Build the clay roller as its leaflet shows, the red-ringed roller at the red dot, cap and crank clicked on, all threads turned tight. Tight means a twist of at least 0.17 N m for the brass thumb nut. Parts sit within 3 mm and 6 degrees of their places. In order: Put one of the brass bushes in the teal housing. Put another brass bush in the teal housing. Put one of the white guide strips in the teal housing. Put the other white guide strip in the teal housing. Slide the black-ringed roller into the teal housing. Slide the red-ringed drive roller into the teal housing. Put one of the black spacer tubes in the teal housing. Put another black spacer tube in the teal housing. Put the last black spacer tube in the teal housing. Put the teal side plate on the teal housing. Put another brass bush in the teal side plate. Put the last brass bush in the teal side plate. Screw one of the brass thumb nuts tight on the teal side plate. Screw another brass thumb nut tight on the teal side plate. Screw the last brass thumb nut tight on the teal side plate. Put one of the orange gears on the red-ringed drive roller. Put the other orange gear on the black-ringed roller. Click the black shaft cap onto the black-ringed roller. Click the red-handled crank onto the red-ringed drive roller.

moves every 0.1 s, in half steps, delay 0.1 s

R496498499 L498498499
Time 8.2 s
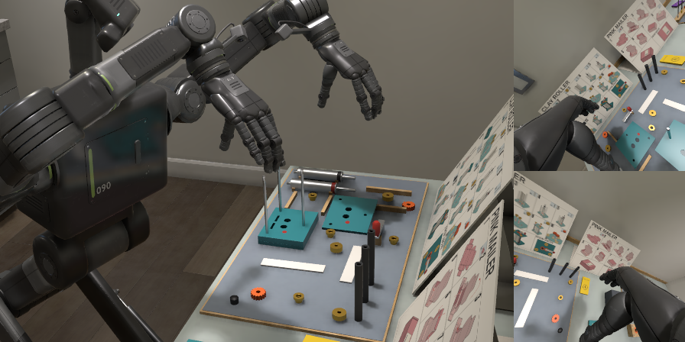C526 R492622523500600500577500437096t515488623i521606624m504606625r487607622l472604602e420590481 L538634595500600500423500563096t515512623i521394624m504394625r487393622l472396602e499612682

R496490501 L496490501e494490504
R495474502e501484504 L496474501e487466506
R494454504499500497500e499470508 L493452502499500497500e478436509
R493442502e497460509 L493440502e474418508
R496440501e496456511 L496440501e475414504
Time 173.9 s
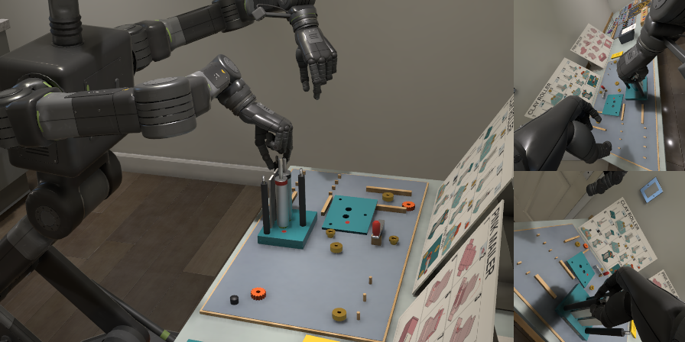C526 R502664596504597475599493487003t516534624i516558626m506545563r490543556l478542551e456605536 L523639640500600500464500593024t515481624i515426626m506457574r490460566l479461560e477613725

hold
Rt500505499i500495499
R497496497t499500500i500499500
Rt500499500i500501500
R498496499t500498500i500501500
R498496499t500498500i500502500
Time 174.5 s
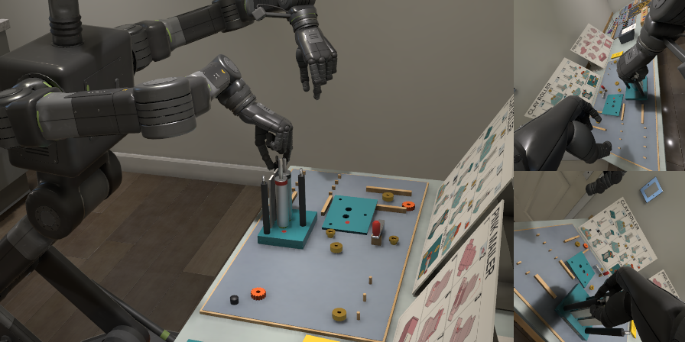C526 R502664596503597475599493487005t515532624i516559626m506545563r490543556l478542551e456605535 L523639640500600500464500593024t515481624i515426626m506457574r490460566l479461560e477613725

Rt500497500i500503500
Rt500496500i499506499m500498503r500499504l500499503
Rt500498500m500499503
Rm500499507r500498507l501498506
R496496499r500499503l500499503
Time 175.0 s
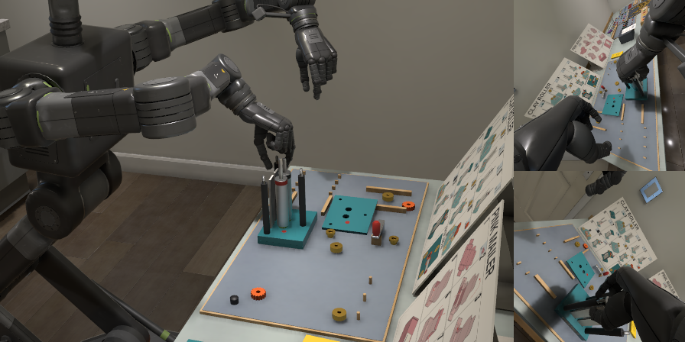C526 R502664596503597475599493487011t515528624i516564625m507544565r490542558l478541553e456605535 L523639640500600500464500593024t515481624i515426626m506457574r490460566l479461560e477613725

R496490499
R498474499m500500502r500500502l500500502e498480506
R498454499m500500502
R498444499m500500502
R496448499m500500502r500500502l500500502
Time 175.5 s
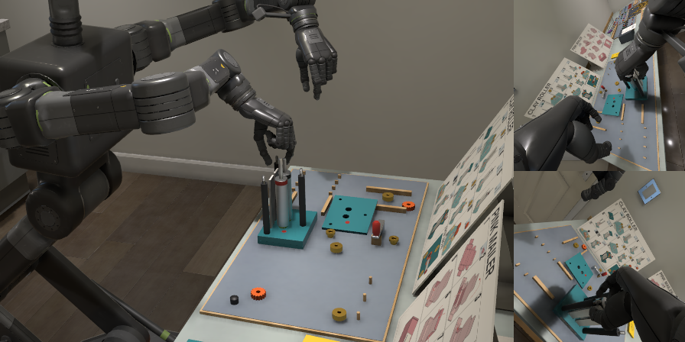C526 R502660596504597475599493487011t515528624i515566625m507543571r490541563l478539557e455602535 L523639640500600500464500593024t515481624i515426626m506457574r490460566l479461560e477613725

R497462497m500500502
Rm500500502r500500502l501500501
R498492499r500499501
hold
hold
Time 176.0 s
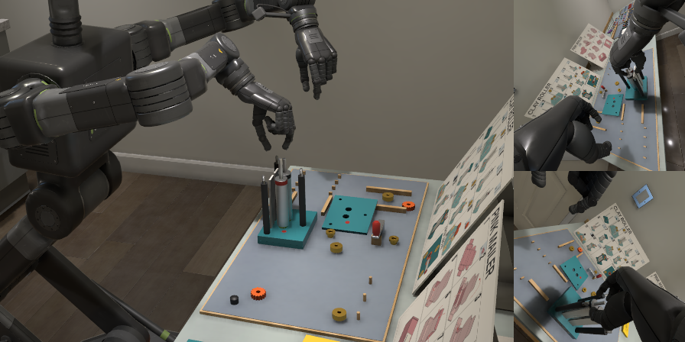C526 R502652596503597475599493487011t515528624i515566625m507543574r490541566l479539559e454599535 L523639640500600500464500593024t515481624i515426626m506457574r490460566l479461560e477613725

hold
R495502496500500494500
R492506493502498488500
R486514487505498479500
R479520480507498468500
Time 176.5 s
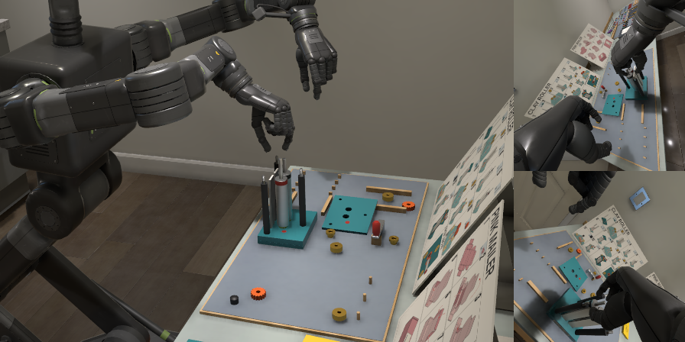C526 R502653596508597476599488487011t515528624i515566625m507543574r490540566l479540559e454599534 L523639640500600500464500593024t515481624i515426626m506457574r490460566l479461560e477613725

R476526477509498463500
R476528477510496459500e488524468
R476528479509494461500e489526471
R477526479507494462500e491526476
R481520483506496470500
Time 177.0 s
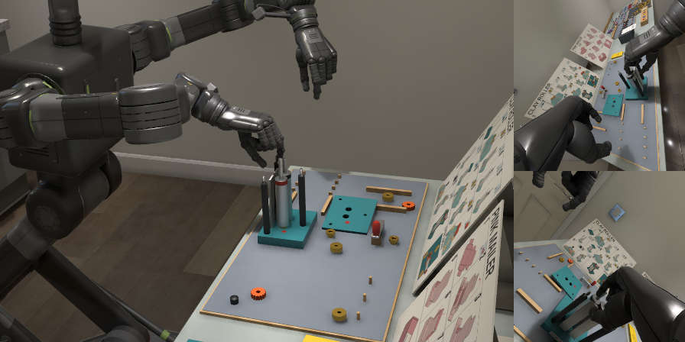C526 R499659592535592483592463488011t515528624i515566625m507543574r490540566l479540559e451604526 L523639640500600500464500593024t515481624i515426626m506457574r490460566l479461560e477613725

R487512489505498480500
R491506495501498490500
hold
hold
hold
